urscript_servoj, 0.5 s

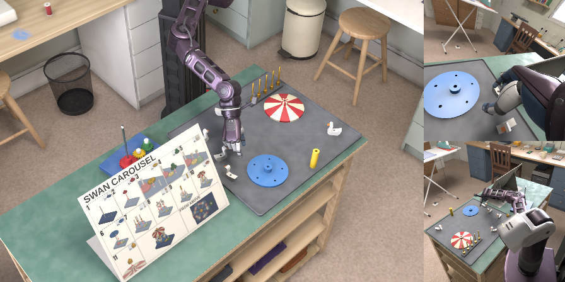R joints 53 87 -66 65 -117 46 -102, 418 -679 894, 30 6 -95, 18 -98 0, 25, tips 13 13 104, 12 65 105, 5 37 62, -9 34 55, -18 34 49. Torso joints 623. Base. Camera 770 -1786 2197, -26 62 -74, 92 39 0
servoj([0.9239, 1.5159, -1.1559, 1.1348, -2.0363, 0.8089, -1.7745])
rq_move(174)
set_thumb([0.013, 0.013, 0.104])
set_index([0.012, 0.065, 0.105])
set_middle([0.005, 0.037, 0.062])
set_ring([-0.009, 0.034, 0.055])
set_little([-0.018, 0.034, 0.049])
set_torso([0.623])
set_base([0.000, 0.000, 0.0000])

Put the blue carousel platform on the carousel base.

servoj([1.0658, 1.2399, -1.2068, 0.8226, -2.1098, 0.7753, -1.7746])
set_middle([0.005, 0.036, 0.062])
set_torso([0.622])
set_base([0.000, 0.000, 0.0001])
